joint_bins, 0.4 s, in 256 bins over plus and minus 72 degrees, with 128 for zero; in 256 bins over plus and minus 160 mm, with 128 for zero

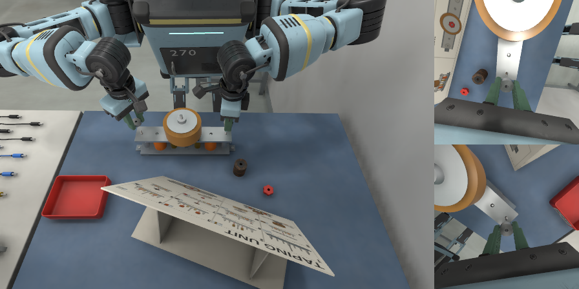R joints 126 47 -83 121 101 -98 -157, 420 -192 144, 0 -1 -100, 79 -62 0, 25. L joints 144 26 -105 109 111 -79 158, 441 79 145, 0 0 -100, -98 19 0, 25. Torso joints 389. Base. Camera 837 -9 652, -53 8 -84, 9 100 4

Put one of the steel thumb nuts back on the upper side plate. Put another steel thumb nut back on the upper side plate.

125 128 127 128 125 130 128 0 125 127 127 128 125 130 129 0 128 128 128 128
